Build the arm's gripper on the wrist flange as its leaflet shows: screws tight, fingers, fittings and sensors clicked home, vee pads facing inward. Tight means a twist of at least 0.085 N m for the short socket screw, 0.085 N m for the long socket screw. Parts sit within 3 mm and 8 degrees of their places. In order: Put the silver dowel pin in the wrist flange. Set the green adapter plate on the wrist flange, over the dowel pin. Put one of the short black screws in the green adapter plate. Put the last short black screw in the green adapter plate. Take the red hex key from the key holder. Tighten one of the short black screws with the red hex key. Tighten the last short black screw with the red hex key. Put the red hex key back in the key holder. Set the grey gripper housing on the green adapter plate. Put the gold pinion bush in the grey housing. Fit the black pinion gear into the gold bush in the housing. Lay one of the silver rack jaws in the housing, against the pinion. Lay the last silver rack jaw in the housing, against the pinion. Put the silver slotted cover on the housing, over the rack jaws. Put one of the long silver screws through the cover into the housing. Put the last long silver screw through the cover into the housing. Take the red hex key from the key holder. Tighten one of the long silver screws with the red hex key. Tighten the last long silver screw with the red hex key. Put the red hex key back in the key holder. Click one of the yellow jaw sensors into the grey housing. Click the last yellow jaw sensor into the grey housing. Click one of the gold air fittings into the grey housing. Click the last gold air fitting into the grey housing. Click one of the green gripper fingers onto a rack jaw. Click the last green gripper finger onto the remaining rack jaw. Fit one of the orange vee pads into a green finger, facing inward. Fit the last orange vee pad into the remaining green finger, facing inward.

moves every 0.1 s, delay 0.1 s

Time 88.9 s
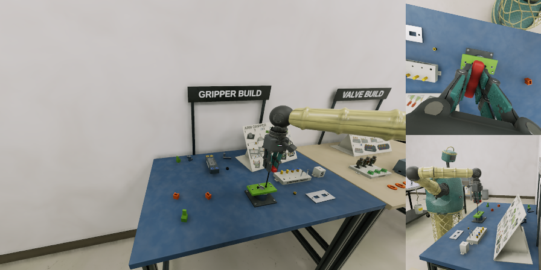C523 R576593379500600500402500481019e657528291

R499500500500448500500e504512504
R499499499500448501500
R500500499500449501500
R500499499500448500500e504511503
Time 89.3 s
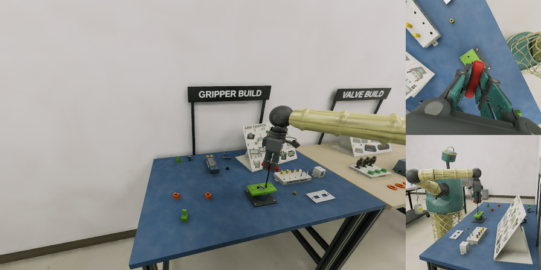C523 R576593379500600500454500411019e659534292

R500500499500448500500
R500500500500448501500
R500500500500449501500e503510502
R500500499500449500500
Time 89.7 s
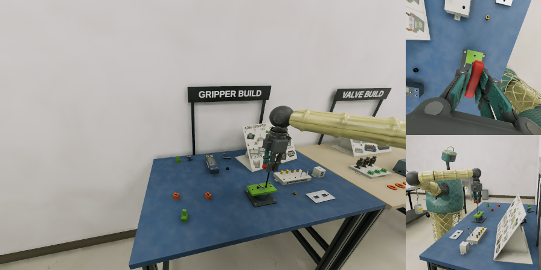C523 R576593379500600500530500405019e660539293

R500500499501448500500
R500499500500450501500e503510502
R499499500500450501500
R500500500500451500500
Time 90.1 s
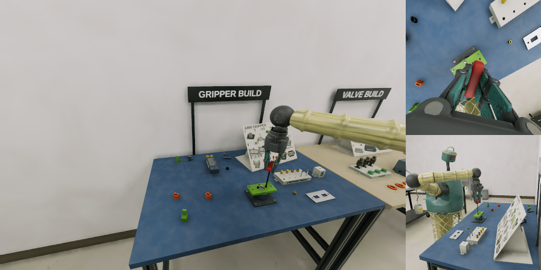C523 R577592379500600500584500446019e661541294

R501499500500451500500e503509502
R500499499500455501500
R500501500500461501500
R500500500500475500500
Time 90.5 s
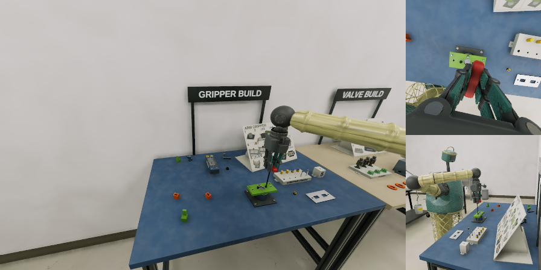C523 R577593379500600500599500513019e662545295

R499499500500489500500
R498499500
hold
hold
R500501500
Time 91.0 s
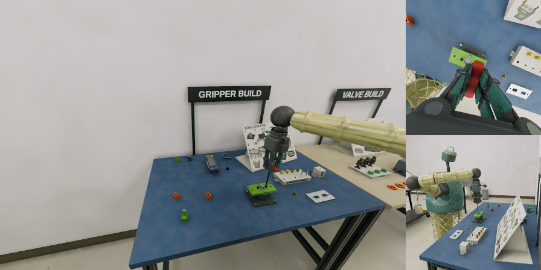C523 R577593379499600500596500529019e662545295

R500502500
R500503499
R499504499
R499503500500505499500
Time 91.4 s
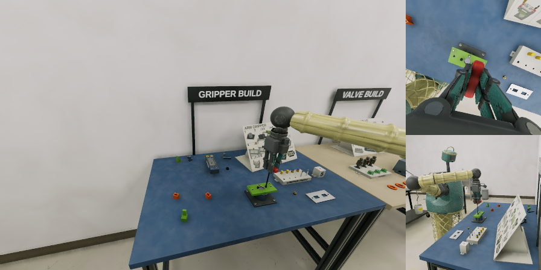C523 R577594379499600500596501529019e662546295

R500503500500513499500
R500501500500526500500e500499499
R500501499500541499500
R499501499500549499500e498494499
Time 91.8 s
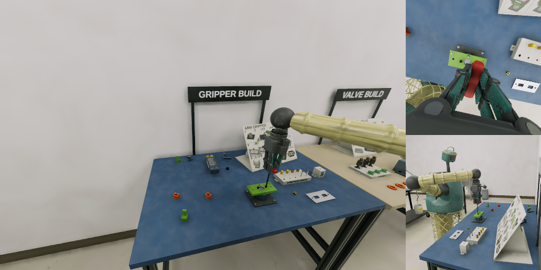C523 R577594379499600500600501508019e663545295

R499501500500551499500
R499501500499552499500e497493500
R499501500499552499500
R499501500500551499500e498493499
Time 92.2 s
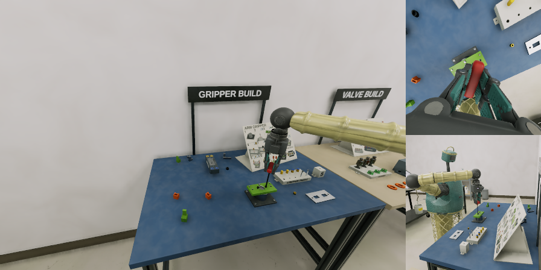C523 R577594379500600500577501436019e662542294

R499501500500551499500
R500501500499551499500
R500501500499551499500e497492499
R499501500500552499500
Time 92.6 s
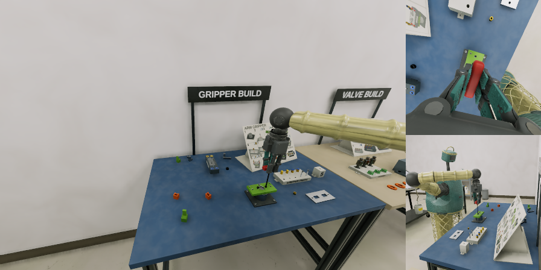C523 R577594379500600500500500400019e660538293

R499501500500552499500
R499501500499551499500e496491499
R499501500499551499500
R499501500499551500500e496490499
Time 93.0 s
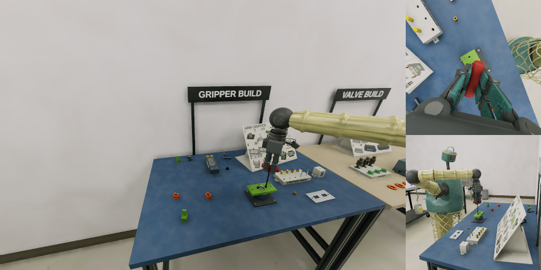C523 R577594379500600500428501430019e659533292

R499501500500551500500
R499501500500551500500e496490498
R499501500499551500500
R499501500499551500500e495489498
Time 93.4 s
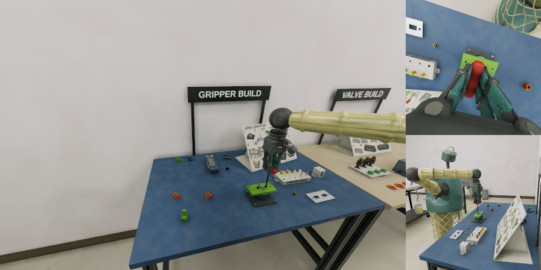C523 R577595380500600500400500501019e657528291

R499501499500551500500
R499501499500552500500e494488497
R498501500499551500500
R498501500499551500500e492486498
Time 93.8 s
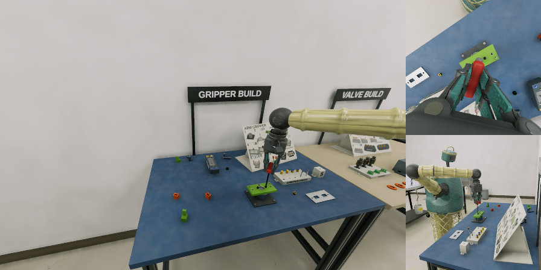C523 R577595380501600501424500565019e655524290

R498501500500544501500
R499501499500531501500
R498501500500517501500
R498501500
